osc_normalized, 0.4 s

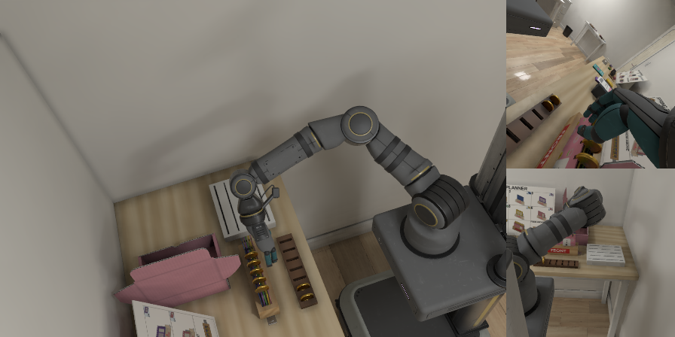R 476 -69 960, 0 8 -100, -2 100 8, 15, tips 13 25 104, 18 53 105, 3 54 105. Base. Camera 544 518 2195, -7 -57 -82, -95 29 -12

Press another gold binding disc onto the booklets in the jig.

[-0.259, 0.232, -0.357, -0.006, 0.000, -0.003, 0.61, 0.000, 0.000, 0.000, 0.000, 0.000, 0.000, 0.000, 0.000, 0.000, 0.000, 0.000, 0.000]
